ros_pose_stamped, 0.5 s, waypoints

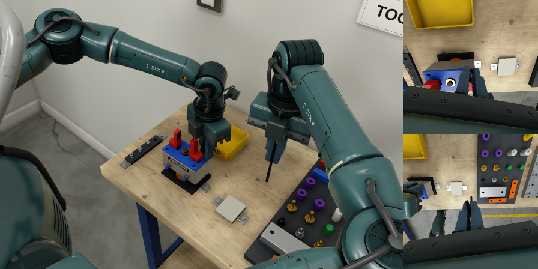R 496 -196 223, -2 0 -100, 20 -98 0, 4. L 509 -24 102, -1 1 -100, -29 -96 0, 8. Base. Camera 57 -368 707, 56 45 -69, 64 -77 2
right_pose: {position: {x: 0.4964, y: -0.1964, z: 0.2230}, orientation: {x: 0.995, y: 0.102, z: -0.009, w: 0.001}}
right_gripper: {position: 0.0043}
left_pose: {position: {x: 0.5088, y: -0.0236, z: 0.1019}, orientation: {x: -0.989, y: 0.147, z: 0.004, w: 0.002}}
left_gripper: {position: 0.0085}
base: {forward: 0.0000, left: 0.0000, turn_left: 0.000}

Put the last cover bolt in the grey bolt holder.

right_pose: {position: {x: 0.4963, y: -0.1962, z: 0.2233}, orientation: {x: 0.995, y: 0.102, z: -0.009, w: 0.001}}
right_gripper: {position: 0.0004}
left_pose: {position: {x: 0.5091, y: -0.0203, z: 0.1066}, orientation: {x: -0.993, y: -0.115, z: 0.002, w: 0.005}}
left_gripper: {position: 0.0000}
base: {forward: -0.0001, left: 0.0000, turn_left: 0.000}
